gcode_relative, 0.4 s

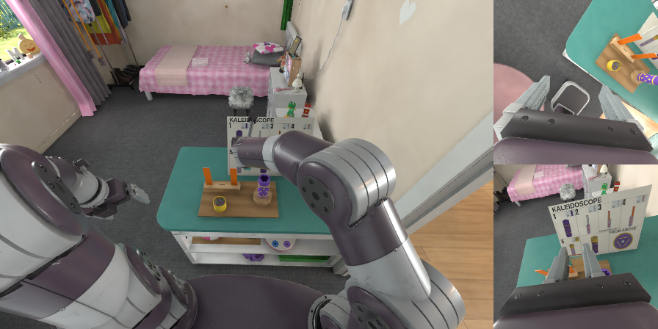R 553 52 1084, 82 6 -57, 7 -100 0, 29. L 280 371 1059, 30 -1 -95, 47 -87 16, 94. Base. Camera 20 8 1554, 67 6 -74, 9 -100 0

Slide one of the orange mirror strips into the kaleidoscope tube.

T1 G91 G1 X-2.1 Y-60.6 Z-16.7 A0.2 B-0.2 C-0.1 S18.9
T2 G91 G1 X0.0 Y-0.4 Z0.1
